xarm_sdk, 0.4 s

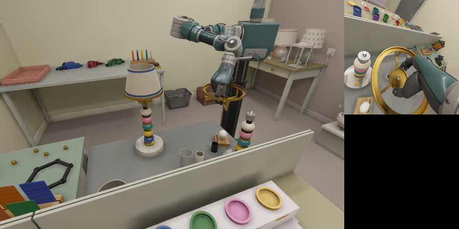R 555 -242 332, -1 0 -100, 89 -47 -1, 61, tips 15 8 124, 24 84 126, 7 84 125, -10 43 56, -22 42 51. Base. Camera 1248 -399 659, -85 -8 -52, -9 100 -1
arm.set_servo_cartesian([554.7, -241.8, 331.8, -179.7, 0.2, 62.3])
arm.set_gripper_position(543)
arm.move_thumb(15.2, 7.7, 124.4)
arm.move_index(23.9, 84.0, 125.6)
arm.move_middle(6.5, 84.0, 125.1)
arm.move_ring(-9.9, 42.5, 55.8)
arm.move_little(-21.8, 42.0, 50.6)
base.move(0.0, 0.0, 0.0)

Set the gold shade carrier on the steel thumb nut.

arm.set_servo_cartesian([613.8, -150.8, 347.3, -179.8, 0.0, 62.3])
arm.set_gripper_position(413)
arm.move_thumb(15.9, 32.1, 121.5)
arm.move_index(22.6, 71.3, 124.7)
arm.move_middle(6.4, 72.2, 123.1)
arm.move_ring(-10.0, 42.7, 55.6)
arm.move_little(-21.5, 42.0, 50.5)
base.move(-0.1, -0.1, 0.0)
